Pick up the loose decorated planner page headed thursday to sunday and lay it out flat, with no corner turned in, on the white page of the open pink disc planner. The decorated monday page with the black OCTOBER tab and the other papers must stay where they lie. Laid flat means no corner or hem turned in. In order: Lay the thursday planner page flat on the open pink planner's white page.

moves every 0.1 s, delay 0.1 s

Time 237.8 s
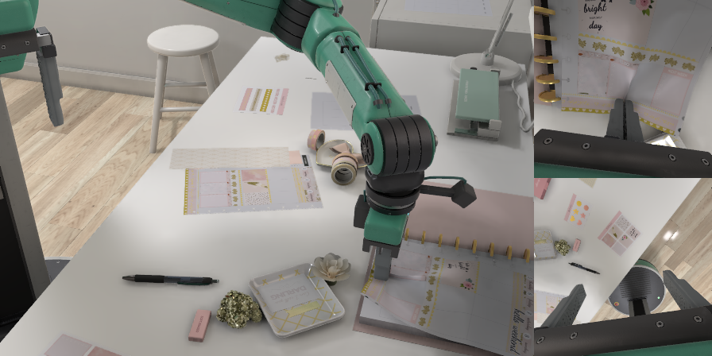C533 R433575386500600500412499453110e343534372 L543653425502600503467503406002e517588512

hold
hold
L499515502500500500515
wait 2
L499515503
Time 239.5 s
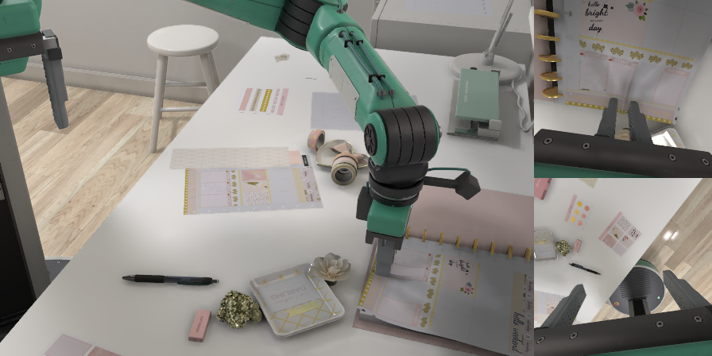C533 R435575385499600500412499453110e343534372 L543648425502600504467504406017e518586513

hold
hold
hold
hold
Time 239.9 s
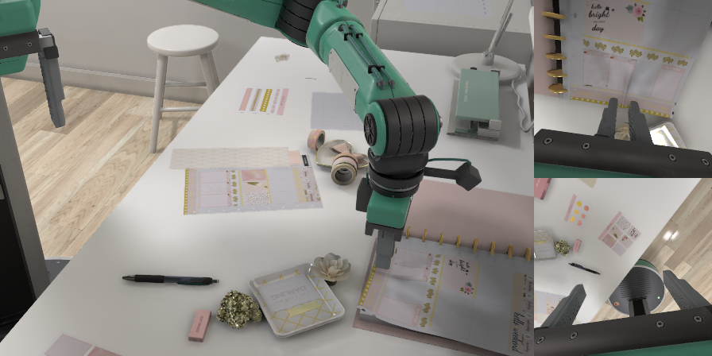C533 R434575385499600500412499453110e343533372 L543646425502600504467504406017e518586513

L493487502499500500540
L488474503499500500540
L481464505499500501540
L476461507498500501540
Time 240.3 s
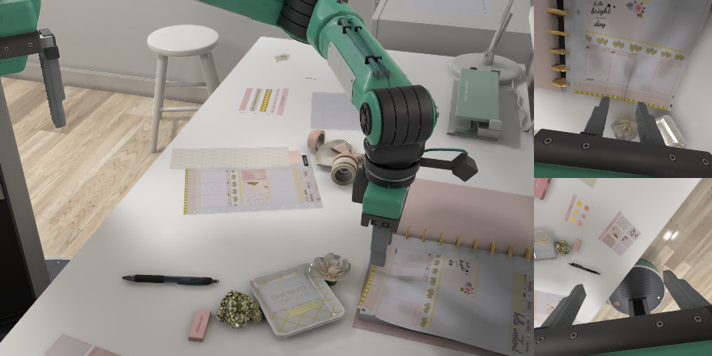C533 R434575385499600500412499453110e343533372 L541641425501600503467503406049e519584515

L473465508498500501540
L473471509498500501528
L477479507
L483486505
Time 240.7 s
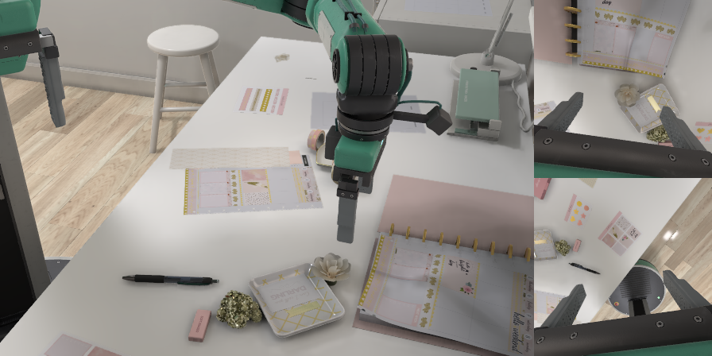C533 R434575386499600500412499453110e343533372 L531627428500600500466500406110e521580521

L490493503
L496497501
hold
hold
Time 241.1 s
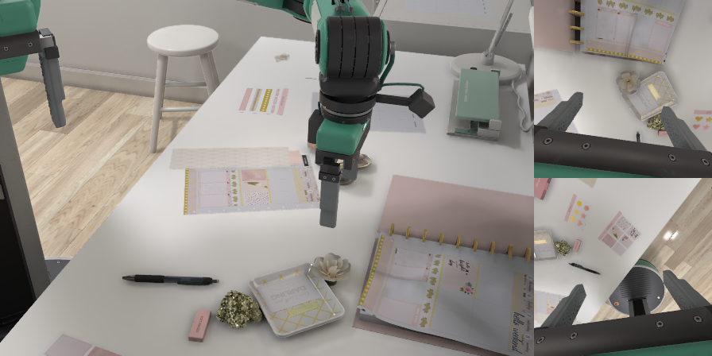C533 R434575385499600500412499453110e343534372 L526624430500600500467500406110e521579522

hold
hold
hold
hold
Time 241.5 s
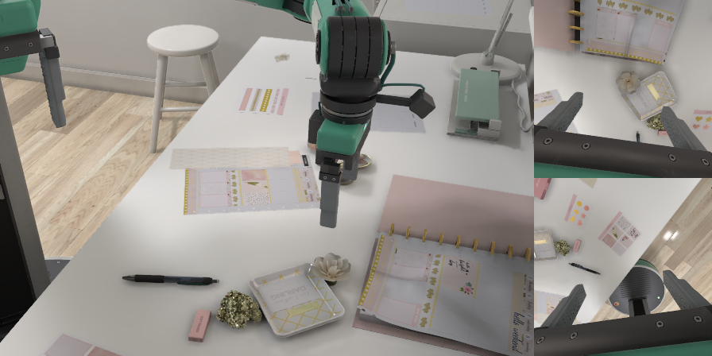C533 R434575385499600500412499453110e343534372 L526624430500600500467500406110e521579522

hold
hold
hold
hold
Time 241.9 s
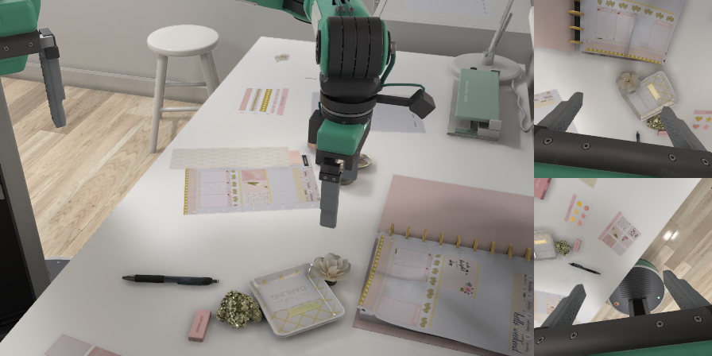C533 R434575385499600500412499453110e343534372 L526624430500600500467500406110e521579522

done
